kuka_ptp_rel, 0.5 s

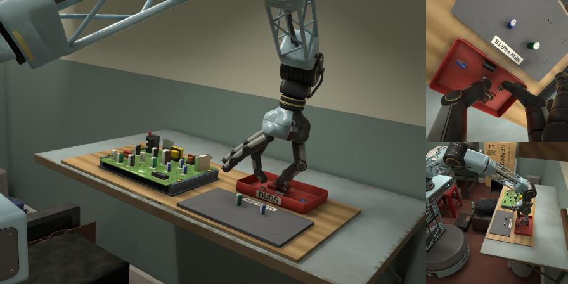R joints 18 58 35 74 -27 61 -112, 853 47 866, -9 9 -99, -65 75 13, 21, tips 0 -23 176, 30 118 162, 0 21 178, -30 120 161. Torso joints 478. Base. Camera -1 -534 1213, 71 66 -26, 69 -72 8

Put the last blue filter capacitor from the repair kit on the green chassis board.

PTP_REL {A1 6.61, A2 -9.29, A3 0.22, A4 18.49, A5 -2.81, A6 -10.04, A7 2.74}
GRIP(21.3)
SET_index({index_x 0.0, index_y 1.5, index_z -1.1})
SET_ring({ring_x 0.0, ring_y 3.0, ring_z -3.0})
